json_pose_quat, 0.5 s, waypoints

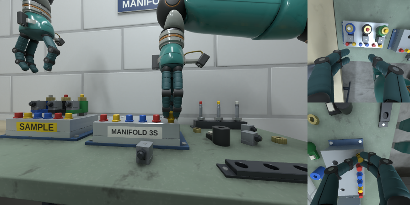R 431 -6 85, 0 1 -100, -100 0 0, 3, tips 0 -10 144, 12 11 147, -12 10 146. L 463 397 218, 1 -1 -100, 0 -100 1, 44, tips 0 32 146, 12 -30 147, -12 -30 147. Base. Head 6 0. Camera 183 9 106, 99 10 0, 10 -99 0
{"right": {"position": [0.431, -0.006, 0.085], "rotation": [0.002, -0.707, 0.707, 0.003], "gripper": 0.003, "thumb": [0.000, -0.010, 0.144], "index": [0.012, 0.011, 0.147], "middle": [-0.012, 0.010, 0.146]}, "left": {"position": [0.463, 0.397, 0.218], "rotation": [0.003, 1.000, 0.000, 0.003], "gripper": 0.044, "thumb": [0.000, 0.032, 0.146], "index": [0.012, -0.030, 0.147], "middle": [-0.012, -0.030, 0.147]}, "base": [0.000, 0.000, 0.000], "head": [0.103, 0.002]}

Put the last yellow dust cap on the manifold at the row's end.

{"right": {"position": [0.436, -0.006, 0.061], "gripper": 0.000, "thumb": [0.000, 0.013, 0.131], "index": [0.012, -0.011, 0.135], "middle": [-0.012, -0.012, 0.136]}, "left": {"gripper": 0.045}, "head": [0.103, 0.000]}
